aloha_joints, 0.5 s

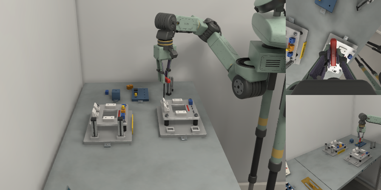R joints 63 117 -62 112 -54 102 -63, 594 24 166, 0 0 -100, -84 -55 0, 14. Torso joints 568. Base. Camera 527 1350 669, 11 -91 -40, -99 -12 -1
[1.095, 2.045, -1.087, 1.958, -0.939, 1.784, -1.101, 0.12, 0.568, 0.000, 0.000, 0.000]

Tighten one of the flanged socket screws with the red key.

[1.100, 2.052, -1.093, 1.961, -0.937, 1.774, 0.039, 0.00, 0.569, 0.000, 0.000, 0.000]
